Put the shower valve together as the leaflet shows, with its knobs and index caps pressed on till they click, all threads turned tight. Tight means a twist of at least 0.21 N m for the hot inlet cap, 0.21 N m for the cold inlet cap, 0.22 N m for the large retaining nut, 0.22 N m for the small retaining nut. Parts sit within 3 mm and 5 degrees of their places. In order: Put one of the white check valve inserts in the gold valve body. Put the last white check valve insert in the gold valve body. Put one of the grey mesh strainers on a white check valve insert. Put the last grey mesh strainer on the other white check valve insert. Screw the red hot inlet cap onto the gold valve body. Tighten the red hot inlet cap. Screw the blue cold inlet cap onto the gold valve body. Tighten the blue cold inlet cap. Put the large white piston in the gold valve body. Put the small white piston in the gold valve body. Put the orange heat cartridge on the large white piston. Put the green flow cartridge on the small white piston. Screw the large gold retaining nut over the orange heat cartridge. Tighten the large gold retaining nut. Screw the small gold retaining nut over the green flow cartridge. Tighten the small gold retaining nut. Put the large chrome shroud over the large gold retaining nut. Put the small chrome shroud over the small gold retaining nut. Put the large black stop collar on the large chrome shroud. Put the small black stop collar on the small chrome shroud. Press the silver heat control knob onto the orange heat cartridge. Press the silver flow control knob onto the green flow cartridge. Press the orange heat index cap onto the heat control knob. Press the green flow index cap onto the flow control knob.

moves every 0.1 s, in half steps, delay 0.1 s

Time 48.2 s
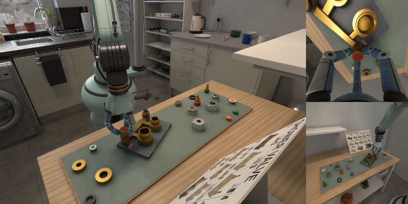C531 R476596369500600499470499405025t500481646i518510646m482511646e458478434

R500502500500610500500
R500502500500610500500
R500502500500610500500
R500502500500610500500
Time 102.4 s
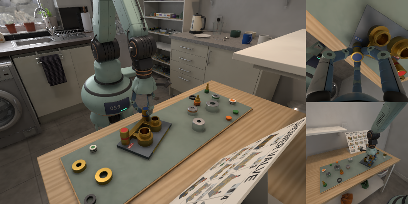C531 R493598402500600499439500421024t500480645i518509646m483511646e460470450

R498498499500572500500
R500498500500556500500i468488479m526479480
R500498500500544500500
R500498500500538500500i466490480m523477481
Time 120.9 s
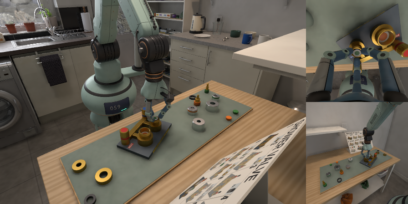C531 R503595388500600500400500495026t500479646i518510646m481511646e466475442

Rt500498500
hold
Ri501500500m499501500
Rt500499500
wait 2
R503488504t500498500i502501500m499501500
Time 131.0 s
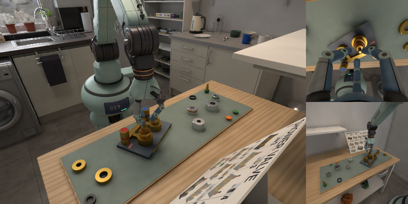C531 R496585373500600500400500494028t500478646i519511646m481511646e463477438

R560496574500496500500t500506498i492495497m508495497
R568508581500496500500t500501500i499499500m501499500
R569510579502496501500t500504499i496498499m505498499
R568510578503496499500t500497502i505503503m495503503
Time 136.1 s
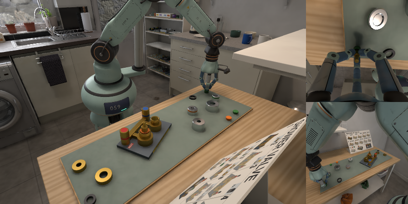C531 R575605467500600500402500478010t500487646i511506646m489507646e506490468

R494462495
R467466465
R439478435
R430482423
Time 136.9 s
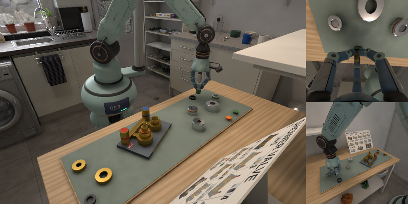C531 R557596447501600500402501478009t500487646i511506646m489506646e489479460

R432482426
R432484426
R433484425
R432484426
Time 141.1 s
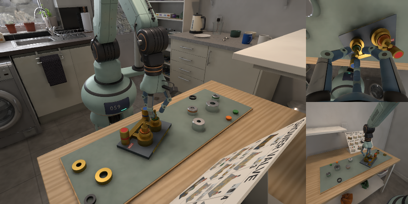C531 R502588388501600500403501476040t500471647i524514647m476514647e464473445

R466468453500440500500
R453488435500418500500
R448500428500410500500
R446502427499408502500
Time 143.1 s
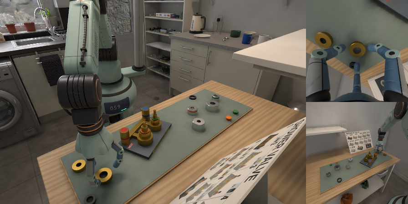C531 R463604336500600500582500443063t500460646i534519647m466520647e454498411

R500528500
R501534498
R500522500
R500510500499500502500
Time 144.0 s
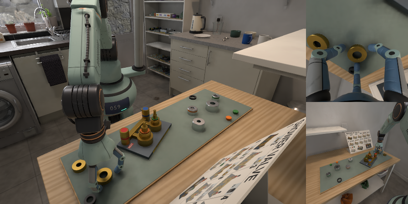C531 R463610336499600500582501443063t500460646i534519647m466520647e455501409

Ri496498500m504497500
Rt500504500i496498500m504498500
Rt500504500i496498500m504498500
Rt500504500i496498500m504498500
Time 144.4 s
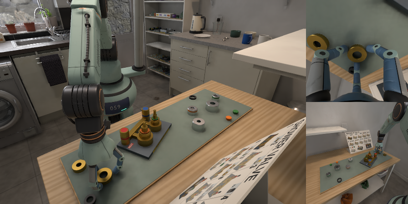C531 R463610336499600500582501443051t500466646i529517647m471517647e455501409

Rt500504500i496497500m504498500
Rt500504500i500499500m501500500
Rt500505498i492495497m508496497
Rt500512496i484491493m516491493
Rt500517493i477487489m523487489
hold
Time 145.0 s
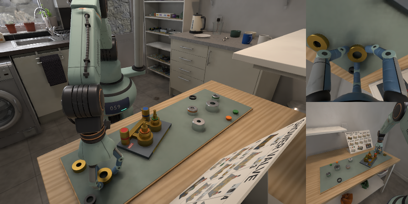C531 R463610336499600500582501443044t500470646i527515646m474515646e455501409

hold
Ri478489490
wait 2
R500480500
R503460504500492500500
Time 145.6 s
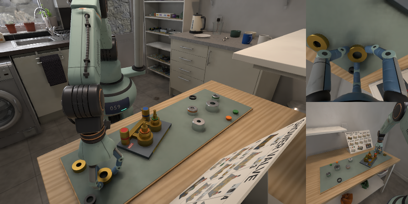C531 R463610336499600500582501443043t500471646i526515646m474515646e455501409

R519452524500456500500
R536452544500420500500
R544450550500406500500
R542450549502406501500
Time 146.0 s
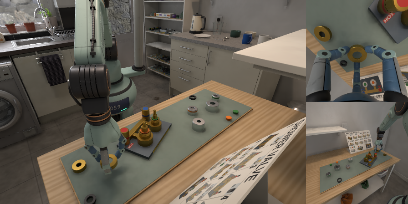C531 R469599342499600499598500481043t500471646i526515646m474515646e456493415

R541450546503408499500
R541450546501406498500
R541456546500408500500
R540460548502408501500
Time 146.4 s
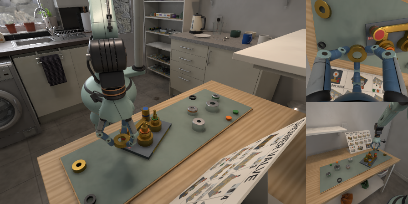C531 R478589353500600499586501550043t500471646i526515646m474515646e458484425

R541464546502408501500
R541468546501408498500
R540482548501408498500
R539500545500412500500
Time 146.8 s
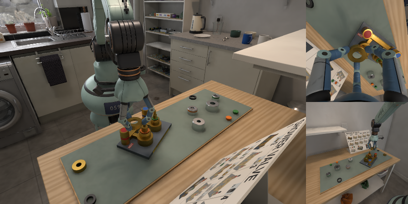C531 R487581363500600499533501594043t500471646i526515646m474515646e460478435

R532506535500430500500
R521504525502452501500
R511502513501474498500
R503502504501492498500
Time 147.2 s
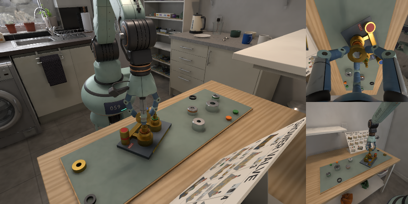C531 R493582370500600499487501599043t500471646i526515646m474515646e462476439

hold
R500500500m522489490
hold
R500506500
R500514500
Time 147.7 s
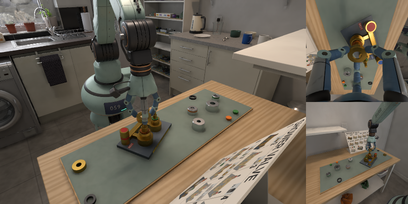C531 R493582370500600500486500599043t500471646i526515646m474515646e462476439

R499518502
R499520502
R500526500
R500532500
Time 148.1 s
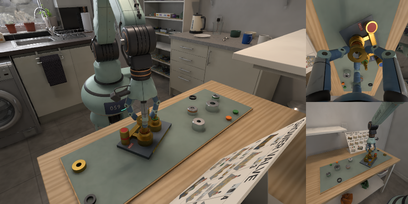C531 R493586371500600500486500599043t500471646i526515646m474515646e462477437

R500532500
R500530500
R500522500
R500516500
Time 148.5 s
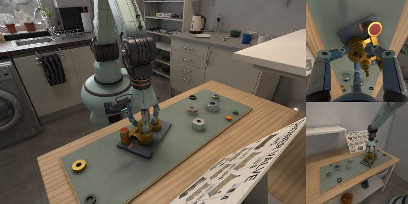C531 R493593370500600500486500599043t500471646i526515646m474515646e464479434

R500512500
R500508500i478490490m522490490
hold
hold
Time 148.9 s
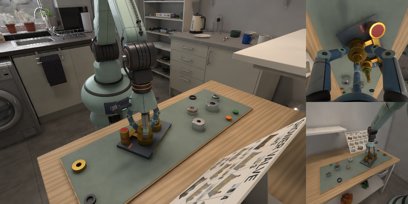C531 R493596370500600500486501599043t500471646i526515646m474515646e464480433

R499502502500550500500
R499502502500598500500
R499502502500616500500
R498502504502620501500
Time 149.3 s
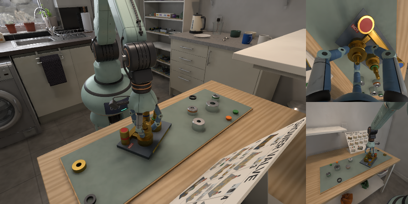C531 R493596370500600499531501595043t500471646i526515646m474515646e464480433

R498502504502620501500
R498502504502618501500
R498502504500618500500
R498502504500620500500
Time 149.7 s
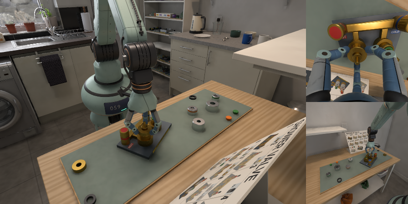C531 R493596370500600499594500535043t500471646i526515646m474515646e464480433

R500502504502618501500
R501502503502618501500
R501502503500620500500
R501502503500618500500
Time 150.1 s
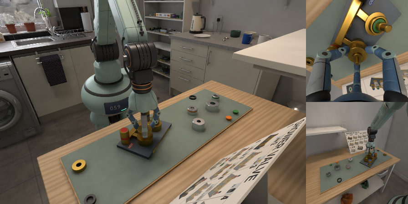C531 R493596371499600500586500449043t500472645i525516646m473516646e464480433

R499502502500620500500
R499502502500618500500
R501502503500620500500
R501502503501620498500
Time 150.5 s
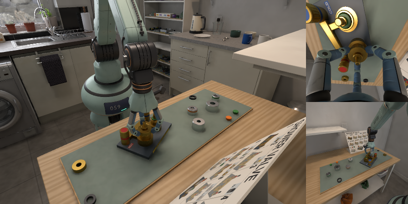C531 R493596371500600500513500401043t500472645i526516646m474516646e464480433

R499502502501618498500
R499502502502618501500t500513495i477489491m522487490
R499502502502618501500
R499502502500618500500
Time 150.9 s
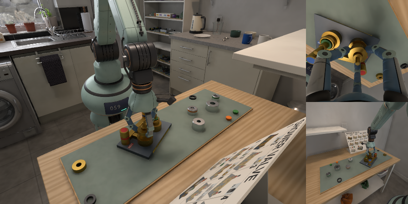C531 R494596371500600500432500427043t500472645i527516646m475516646e464480433

R499502502500620500500
R499502502502620501500
R499502502502618501500t500514495i475490490m521488491
R499502502500618500500
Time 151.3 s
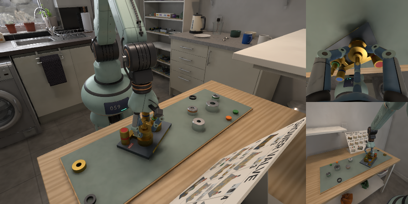C531 R494596371501600500400501508043t500472645i527515646m475516645e464480433

R499502502500620500500
R499502502502610501500
R499502502502570501500
hold
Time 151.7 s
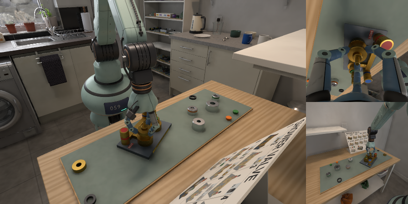C531 R494596370501600500438501578043t500471646i527515646m475515646e464480433

R498502504500504500500
hold
Rt500512496i482493494m516492494
Rt500504499i494498499m506497499
Rt500499500i501501500m499501500
Rt500497500i503502500m498502500
Rt500496500i504503500m496503500
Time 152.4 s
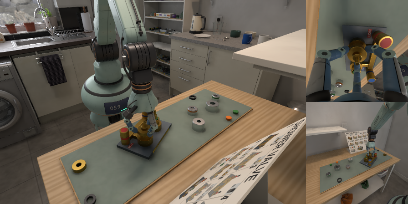C531 R494596370501600499442501581045t500470646i527515646m474515646e464480433

hold
Ri502501500
Rt500498500
R500500500500492500500t500498500i501500500m499501500
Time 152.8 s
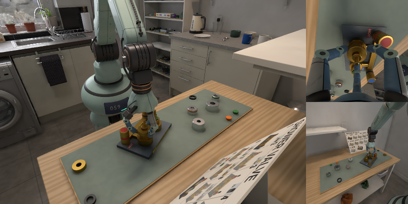C531 R493597371501600500442501581054t500466646i531518646m470518646e464480433

R500500500500450500500t500498500m498501500
R500500500501406503500
R500500500499386502500
R500500500500382500500
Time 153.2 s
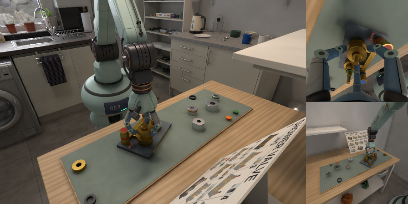C531 R493596371500600500416500555057t500464646i531518646m469519646e464480433

R500500500501384498500
R500500500501384498500
R500500500500382500500
R500500500500380500500
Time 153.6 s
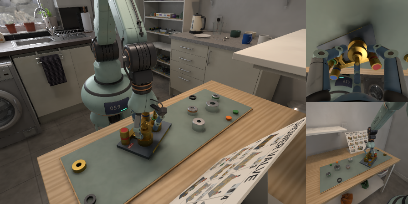C531 R493597371500600500405500470057t500464646i532518646m468519646e464480433

R500500500500382500500
R500500500500382500500
R500500500501382498500
R500500500501384498500
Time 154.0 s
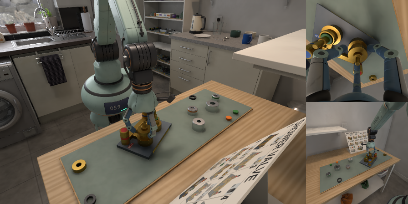C531 R493596371500600500465500406057t500464646i532518646m468519646e464480433

R500500500500382500500
R500500500500382500500
R500500500500382500500
R500500500500384500500
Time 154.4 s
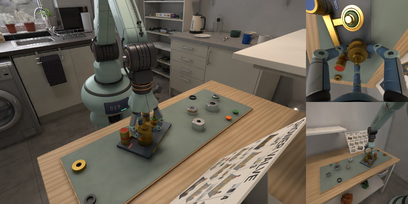C531 R493596371500600500551500414057t500464646i532518646m468519646e464480433

R500500500500382500500
R500500500500382500500
R500500500500382500500
R500500500500382500500
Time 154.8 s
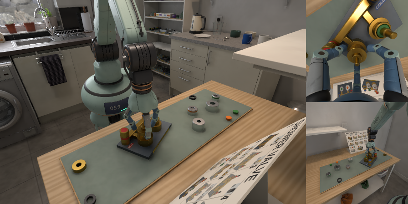C531 R493596371500600500599500486057t500464646i532518646m468519646e464480433

R500500500500382500500
R500500500500382500500
R500500500500384500500
R500500500500384500500
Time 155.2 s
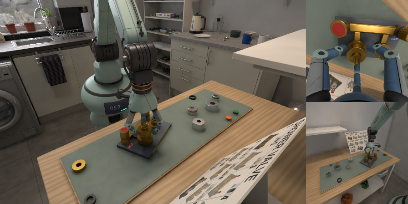C531 R493596371500600500573500569057t500464646i532518646m468519646e464480433

R500500500501382498500
R500500500501390498500t500504500i496498500m504498500
R500500500500432500500
R500500500500478500500t500504500
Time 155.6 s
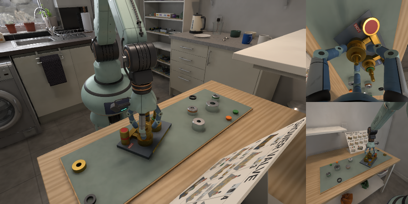C531 R493596371500600501494499600056t500464646i531518646m468519646e464480433

R500500500500496500500t500499500i496498500m503498500
Rt500499500i496498500m503498500
Ri496498500m503498500
Ri501500500m503498500
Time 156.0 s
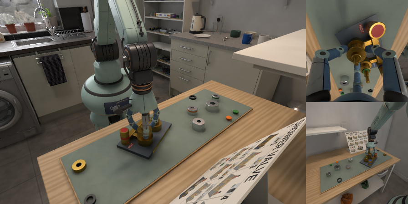C531 R493596371500600500484500599048t500465646i526515647m473516646e464480433

Rt500501500i499499500m500499500
Rt500505499i493496498m506497498
Rt500509498i488493496m511494496
R500500500500508500500t500511497i485492494m514492495
R500500500500550500500m513492495
R500500500500594500500
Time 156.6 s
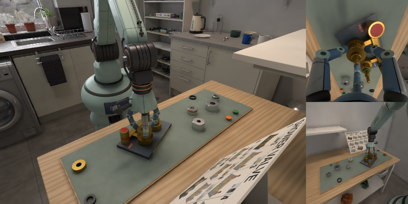C531 R493596371500600500491500600044t500467646i525514646m475515646e464480433

R500500500500614500500
R498500499499618502500
R498500499499620502500
R498500499500620500500
